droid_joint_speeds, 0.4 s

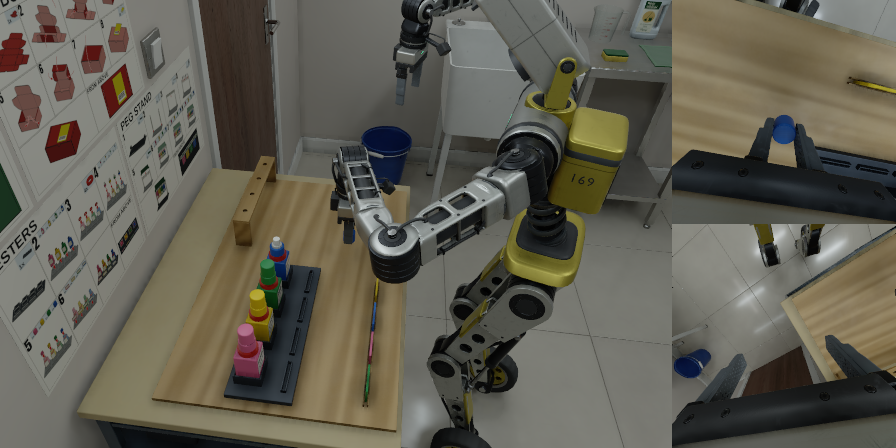R joints 132 32 -109 103 -55 87 -115, 389 -109 295, 0 0 -100, 0 100 0, 110. L joints 68 60 -74 117 79 -92 73, 386 246 77, 0 0 -100, -31 95 0, 28. Torso joints 440. Base. Camera 19 1125 899, 32 -70 -64, -90 -43 2

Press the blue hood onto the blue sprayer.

[0.00, 0.00, 0.00, 0.00, 0.00, 0.00, 0.00, 0.00, 0.29, 0.13, 0.22, -0.58, 0.25, -0.31, -0.70, 0.86, 0.000, 0.000, 0.000, 0.000]
